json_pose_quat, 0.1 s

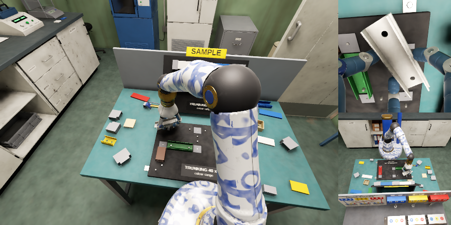R 471 221 942, 1 -1 -100, 83 -56 2, 49, tips 0 -31 146, 31 18 147, -26 14 146. Base. Camera 18 161 1553, 65 8 -76, 12 -99 0
{"arm": {"position": [0.471, 0.221, 0.942], "rotation": [0.010, 0.884, 0.467, 0.003], "gripper": 0.049, "thumb": [0.000, -0.031, 0.146], "index": [0.031, 0.018, 0.147], "middle": [-0.026, 0.014, 0.146]}, "base": [0.000, 0.000, 0.000]}

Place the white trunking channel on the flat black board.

{"arm": {"position": [0.476, 0.179, 0.938], "rotation": [0.012, 0.938, 0.346, 0.001], "gripper": 0.034, "thumb": [0.000, -0.027, 0.145], "index": [0.022, 0.013, 0.144], "middle": [-0.021, 0.013, 0.145]}}
